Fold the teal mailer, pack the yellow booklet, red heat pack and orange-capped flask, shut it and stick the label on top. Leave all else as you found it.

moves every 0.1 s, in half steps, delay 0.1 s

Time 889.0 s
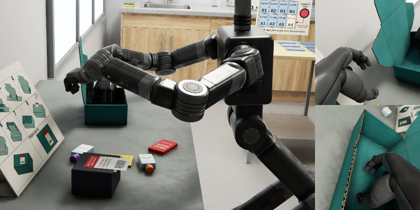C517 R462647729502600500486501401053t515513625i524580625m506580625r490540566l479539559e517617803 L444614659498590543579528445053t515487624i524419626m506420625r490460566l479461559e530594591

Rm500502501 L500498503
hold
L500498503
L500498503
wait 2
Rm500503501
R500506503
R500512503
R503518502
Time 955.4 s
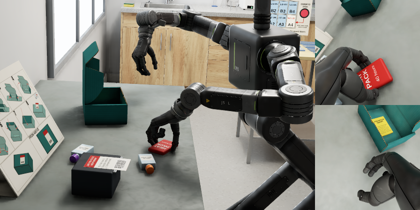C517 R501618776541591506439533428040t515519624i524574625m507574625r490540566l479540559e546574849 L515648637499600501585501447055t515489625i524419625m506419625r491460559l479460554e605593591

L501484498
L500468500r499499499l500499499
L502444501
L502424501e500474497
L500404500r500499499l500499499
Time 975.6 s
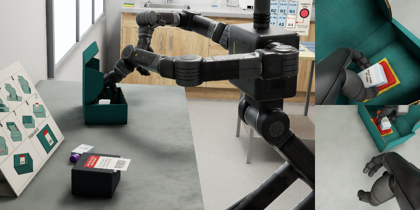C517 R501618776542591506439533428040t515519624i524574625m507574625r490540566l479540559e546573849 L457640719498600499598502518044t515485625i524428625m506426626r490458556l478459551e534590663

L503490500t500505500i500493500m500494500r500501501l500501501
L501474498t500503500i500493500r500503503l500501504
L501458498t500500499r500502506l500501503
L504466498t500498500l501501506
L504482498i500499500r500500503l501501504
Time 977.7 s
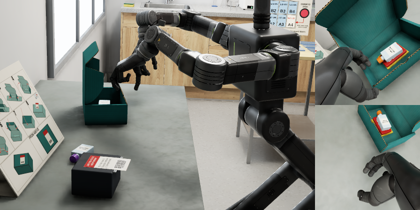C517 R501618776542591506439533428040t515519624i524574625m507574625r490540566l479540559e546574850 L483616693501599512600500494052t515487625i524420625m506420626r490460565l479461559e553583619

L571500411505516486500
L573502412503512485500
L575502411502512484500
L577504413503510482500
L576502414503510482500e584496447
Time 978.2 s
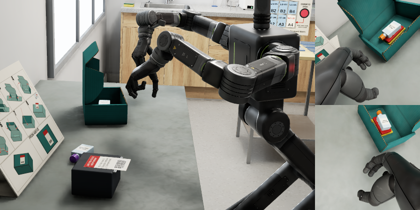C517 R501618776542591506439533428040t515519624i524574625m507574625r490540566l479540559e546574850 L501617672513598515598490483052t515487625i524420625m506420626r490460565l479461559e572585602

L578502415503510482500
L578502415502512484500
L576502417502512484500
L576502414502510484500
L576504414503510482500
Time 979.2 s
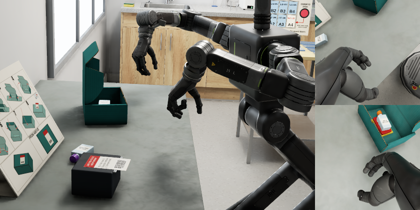C517 R502618776541591506439533428040t515519624i524574625m507574625r490540566l479540559e546574850 L536618635539591514588468466052t515487625i524420625m506420626r490460565l479461559e608584590

hold
hold
hold
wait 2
L499500502
hold
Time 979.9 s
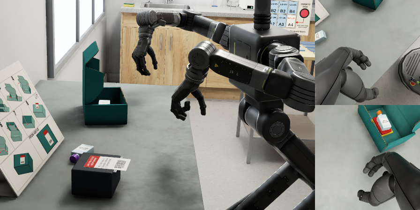C517 R501618776541591506439533428040t515519624i524574625m507574625r490540566l479540559e546574849 L537618633540591514588467465052t515487625i524420625m506420626r490460565l479461559e609584590

hold
hold
B501500499
B509498496
B523494489
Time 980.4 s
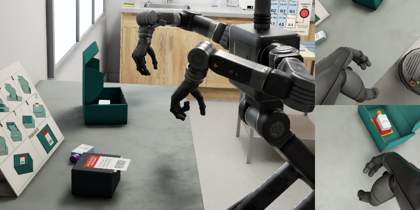C517 R501618776541591506438533428040t515519624i524574625m507574625r490540566l479540559e545574850 L536618634540591514588467465052t515487625i524420625m506420626r490460565l479461559e607584590

B537491482
B543490479
B539491481
B527493487
B511497494
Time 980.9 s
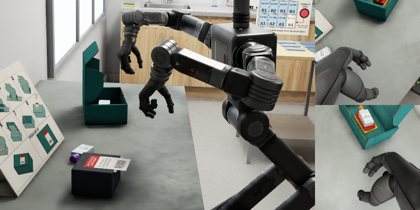C517 R482619783543590504434534432040t515519624i524574625m507574625r490540566l479540559e533574854 L507619639542590511585466459052t515487625i524420625m506420626r490460565l479461559e578584590

hold
hold
hold
hold
hold
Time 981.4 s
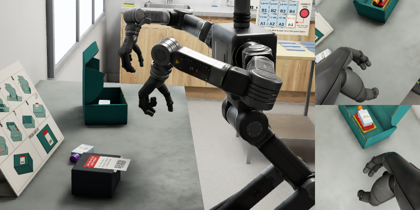C517 R485618783541591504434533432040t515519624i524574625m507574625r490540566l479540559e534574854 L510618639540591511585467459052t515487625i524420625m506420626r490460565l479461559e578584590

hold
hold
hold
hold
hold
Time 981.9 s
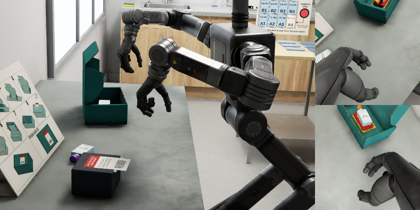C517 R484618783542591504434533432040t515519624i524574625m507574625r490540566l479540559e534574854 L510618639541591511585467459052t515487625i524420625m506420626r490460565l479461559e578584591

R497488483499502504500t500497500i500504500m500504500 L485500507504506508500t500497500i500503500m500504500
R492474463497506510500t500491500i500509500m500509500 L468504514510514517500t500491500i500509500m500509500
R488456435496510519500t500486500i500514500m500514500 L447508523517524527500t500488500i500512500m500513500
R484446415496512527500i500511500 L430510529522530535500t500488500i500512500m500513500
R482438404495514528500 L421512532525534540500t500489499i500511500m500513499
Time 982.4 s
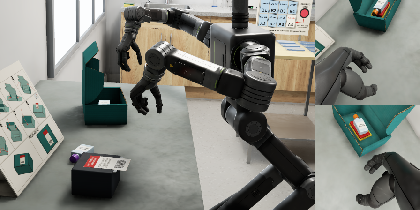C517 R482611772531595500427524436066t515507624i524587625m507587625r490540566l479540559e529571851 L500620643528595515582485445028t515475625i524432625m506433626r490460565l479461559e575587591

R484438402495514528500 L418512532526534543500t500489499i500511500m500506499
R482438404494514530500t500499500e455452456 L417514534526534543500t500491500i500505500m500506500
R482438404494514530500e456446451 L417514534526534543500t500498500i500504500
R482438404494514530500e455444443 L417514534526536543500t500498500
R485438404494514530500e455446439 L417514534526534543500t500495498i499505499m500503498
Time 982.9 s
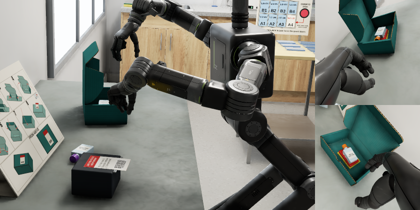C517 R476597748507599493417502445070t515504624i524589625m507589625r490540566l479540559e518559840 L478623652501595532561525425007t515465624i524442626m507443626r490460565l479461559e563596596

R485440404494514530500e457446430 L417516534527534541500t500499500i500501500m500500499
R484438405494514530500e460444422 L417518534524532539500t500498499i500502499m500502499
R481440406493514527500e463444414 L416524536520526534500t501493498i499504499m499504499r500499498l500500498
R479440406493514527500 L413530539513520526500t501487496i499506498m499507498r500500497l501500497
R469448409495512524500 L413540539508512516500t501490496m500505498r500500497
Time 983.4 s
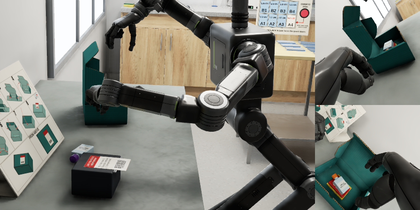C517 R471584727485598489413482454070t515504624i524589625m507589625r490540566l479540559e510548825 L458628660485585550532552421000t516458622i523447624m506447624r490460564l479461558e548606606

R457454413497508518500 L414542542504506508500t499506502i501496501m501495502r500500502l500500502
R439462420497506510500 L421544545r500500502l500500502
R429468425e476488417 L432540550499500502500r500500502l500500502
R422476430e478496418 L452534557r500500501
R419480435e478506421 L468526563
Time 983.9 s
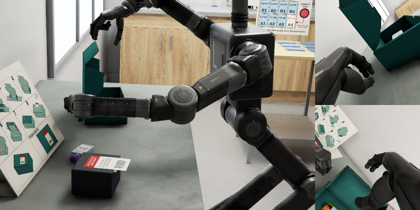C517 R455574704475596488413472459070t515504624i524589625m507589625r490540566l479540559e502541799 L438639672484583554526556421004t515463624i524443625m507443625r490460565l479461559e525609631

R421496446e477518429 L483520569
R427512458e480522442 L490518569
R441520473 L497512559499500502500
R457520484 L499508543
R476510495 L500502524
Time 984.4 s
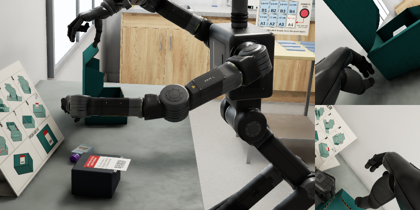C517 R439576694475596488413472459070t515504624i524589625m507589625r490540566l479540559e498545785 L435644686483583553526556421005t515463624i524443625m507443625r490460566l479461559e522611638

R492504501
hold
R503498502499500502500
hold
hold
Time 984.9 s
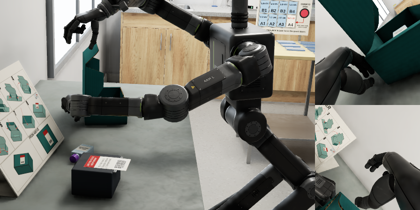C517 R438577694474596488413471460070t515504624i524589625m507589625r490540566l479540559e498546785 L435644687483583553526556421005t515463624i524443625m507443625r490460566l479461559e522612638

hold
hold
L505496503
R503496502
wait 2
R503498502
hold
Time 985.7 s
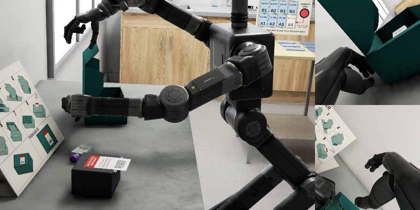C517 R438576694474596488413471460070t515504624i524589625m507589625r490540566l479540559e498546785 L435644688483583553526556421005t515463624i524443625m507443625r490460566l479461559e522612638

R505502503
R510508503
R519516504
R525524506
R530530506
R530534506
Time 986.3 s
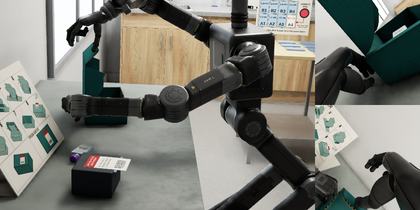C517 R441580695474596488413471460070t515504624i524589625m507589625r490540566l479540559e497547788 L435644688483583553526556421005t515463624i524443625m507443625r490460566l479461559e522612638

R530538506501500498500
R530540506502500497500
R535540506503500495500e498506506
R540540506503500495500e501500506
R546542508503500492500 L504496501
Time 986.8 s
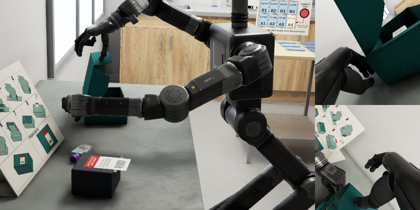C517 R449590696476596489413474459070t515505624i524589625m507589625r490540566l479540559e497548790 L435644688483583553526556421005t515463624i524443625m507443625r490460566l479461559e522612638

R547544509504500491500t501499500 L507494505e504496491
R547548509504500491500 L511492508
R543552509506500492500 L513488512
R540556506504500491500t500501500 L515490513
R533556506503500492500 L513490512
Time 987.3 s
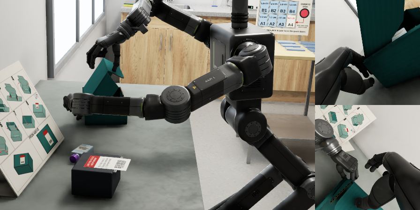C517 R459599698482598492411481459072t516502624i524589625m507589625r490540566l479540559e496550791 L437643689483583553526556421005t515463624i524443625m507443625r490460566l479461559e524612635

R528556505t500503500 L509494509
R521554505t500505500e493516495 L505496503
R515550503500500503500e492518497 L503498502502500501500
R508538503499500504500t499507501e494516498
R503526502t499508501
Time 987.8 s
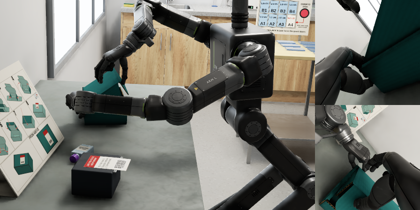C517 R466613699486599494410484458074t516500624i524589625m507589625r490540566l479540559e494555791 L438642690483583553526556421005t515463624i524443625m507443625r490460566l479461559e525613634

Rt498509501 L503498502
Rt498511501
Rt498512501
Rt498513501 L503498502
Rt497514500
R493498500t497515500
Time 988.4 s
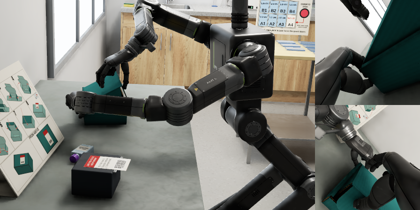C517 R467615699485599493410484458075t516500624i524589625m507589625r490540566l479540559e494555791 L438642690483583553526556422005t515463624i524443625m507443625r490460566l479461559e525613634

R490498500t497515500
R487496501 Li500499500
R486496500t498514500
R486496500t498515501
R486498500
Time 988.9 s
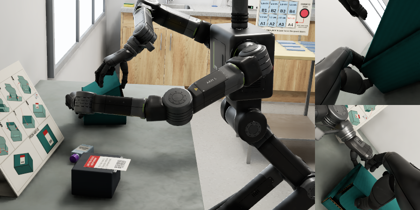C517 R466615699485599493410484458072t515502624i524589625m507589625r490540566l479540559e494555790 L438642690483583553526556422005t515463624i523443625m507443625r490460566l479461559e525613634

Li501499501
Rt499516500
Rt499517500
Li501500500
hold
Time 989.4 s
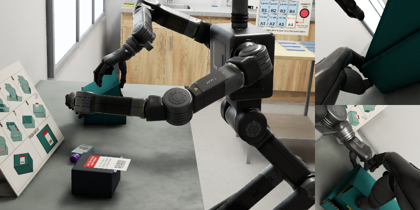C517 R465614698486599493411484458071t515503624i524589625m507589625r490540566l479540559e494555790 L438642690483583554526556422005t515463624i523443626m507443625r490460566l479461559e525613634

R494502501t499516500 Li501500500
R496508502 Li501500500
R500516503t499517500
R505530503
R508536503
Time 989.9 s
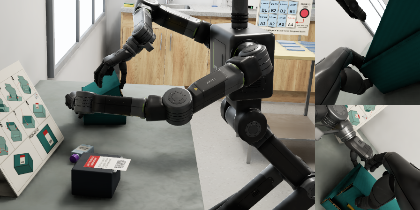C517 R465616699485599493410484458065t514509625i524589625m507589625r490540566l479540559e493557790 L438642690483583554526556422005t515463624i524443626m507443625r490460566l479461559e525613634

R510538503t500507500
R510536503t500503500 Li500500499
R508530503t500502500
R503524502t500501500e498508496
R502516501t500501500i500497501
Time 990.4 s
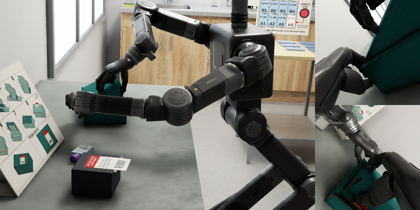C517 R467624699483598492411482459065t515511625i524591625m506591625r490540566l479540559e492561790 L438642690483583553526556422004t515463624i524444625m507443625r490460566l479461559e525613633

Rt500501500m500498501
Rt499501500 Li501499501
hold
Rt499501499i500499500
R499504504t499502500m500499500
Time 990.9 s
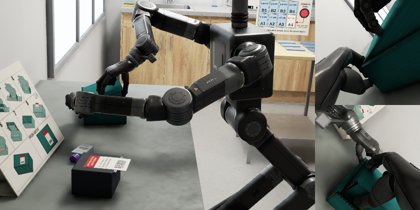C517 R467625699483598492411481459071t516504625i524590626m506590625r490540566l479540559e492561790 L438642690483583554526556422005t515463624i524443625m507443625r490460566l479461559e525613634

R500504507503500495500t500502500i500500501m500499500
R501504513t500502501i500501500m500501500
R502506518503500495500t499502501i500501500m500501500
R500506524503498495500t498502501i500502500m500502500
R501504526t498501500i500502500m500502500
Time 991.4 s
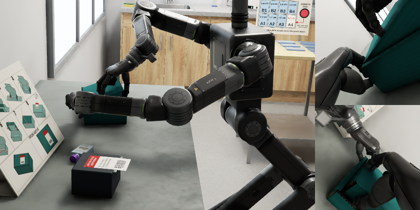C517 R468625701485599493411483458078t518500625i524593625m507593625r490540566l479540559e492561792 L438642691483583554526556422005t515463624i524443626m507443625r490460566l479461559e525613634

R500504527503500495500t497496500i499506500m499507500
R502504521502500494500t497493499i499508500m499510500
R503504517502500494500t498492499i499507500m499509501 Li499501500
R505502511503500495500t500497500
R504502505503500495500m500502500
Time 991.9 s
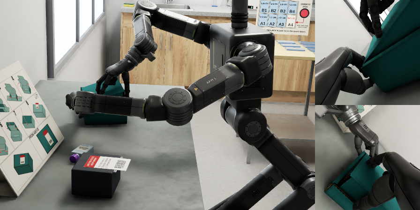C517 R468626705488599494411487457096t515491624i524605625m506605625r490540566l479540559e493561796 L438642691483583553526556421005t515463624i524443626m507443625r490460566l479461559e525613633

R503508502503500495500
R506512502i499497501m500498500
R506516502502500497500m500497500
R506512502502500497500i499496501m500496501
R503508502
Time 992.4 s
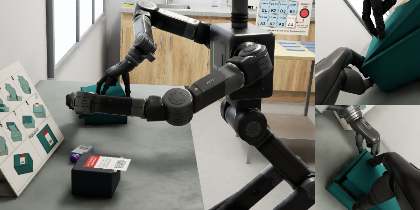C517 R469628706490599496410490457096t515492624i524604625m506606625r490540566l479540559e493562796 L438642691483583554526556421005t515463624i523443626m507443625r490460566l479461559e525613633

Ri499497501m500495501
Ri499499500
Rm500495500
Ri500499499
R503504502i500501498m500496500
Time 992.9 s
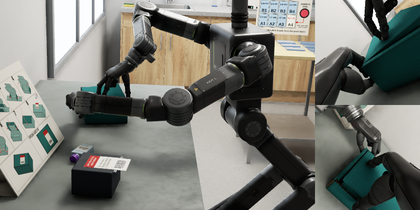C517 R469628706491600496410490457094t515492624i523599626m506602625r490540566l479540559e493562796 L438642691483583554525556421005t515463624i523443626m507443625r490460566l479461559e525613633

R503506502i501502498
R503510502i501502498
R504512501
R504514501i500501501
R503512500
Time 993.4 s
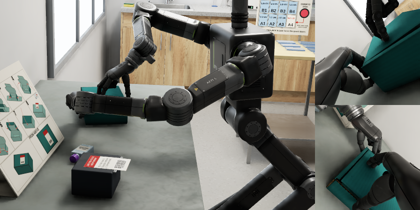C517 R469630706491600496410490457096t515492624i524602624m506602625r490540566l479540559e492563795 L438642691483583554525556421005t515463624i523444626m507443625r490460566l479461559e525613633

R502508501i500499501m500496501
hold
hold
R502490501e502488497 L501492488t500505501i500495500m500495500
R503472502m501496502e506478502 L500486473t500511501i500489500m500490500
